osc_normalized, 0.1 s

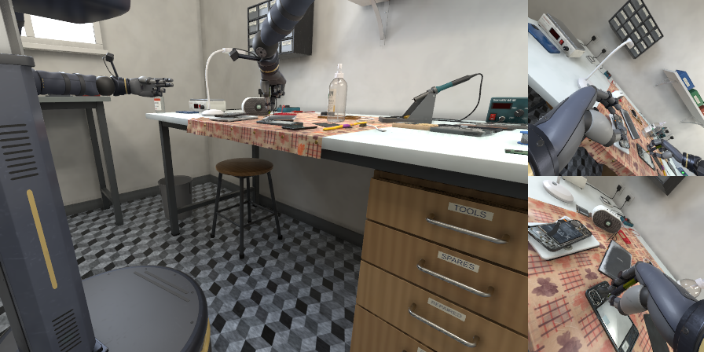R 547 -192 818, 15 6 -99, 94 31 16, 3, tips 15 39 123, 24 57 125, 6 57 125, -10 43 56, -22 42 51. L 470 230 905, 29 -96 0, -96 -29 0, 35, tips 15 -22 124, 24 -72 125, 6 -72 125, -10 -40 66, -22 -39 59. Base. Camera -283 -670 856, 82 49 -29, 52 -86 0

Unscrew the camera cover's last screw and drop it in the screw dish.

[0.000, 0.000, 0.000, -0.002, 0.002, 0.064, 1.00, 0.000, 0.000, 0.000, 0.000, 0.000, 0.000, 0.000, 0.000, 0.000, 0.000, 0.000, 0.000, 0.000, 0.000, 0.000, 0.000, 0.000, 0.000, 0.000, 0.000, 0.000, 0.28, 0.000, 0.000, 0.000, 0.000, 0.000, 0.000, 0.000, 0.000, 0.000, 0.000, 0.000, 0.000, 0.000, 0.000, 0.000, 0.000, 0.000, 0.000]
